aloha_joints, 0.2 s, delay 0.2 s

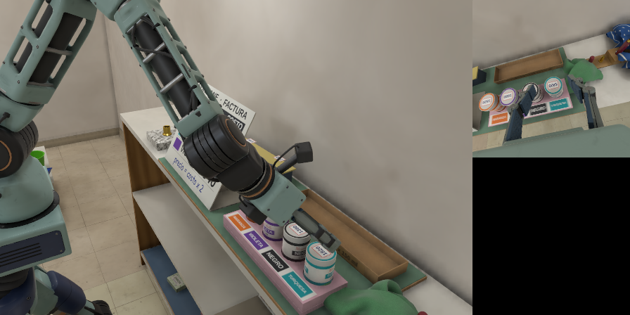R joints 22 32 -42 110 84 53 66, 479 -383 168, 68 -3 -73, -3 -100 1, 80. Torso joints 362. Base. Camera 69 -786 597, 46 76 -46, 86 -51 1
[0.386, 0.551, -0.730, 1.922, 1.467, 0.917, 1.146, 0.58, 0.362, 0.000, 0.000, 0.000]

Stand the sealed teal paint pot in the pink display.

[0.370, 0.446, -0.812, 1.960, 1.348, 0.965, 1.194, 0.58, 0.362, 0.000, 0.000, 0.000]
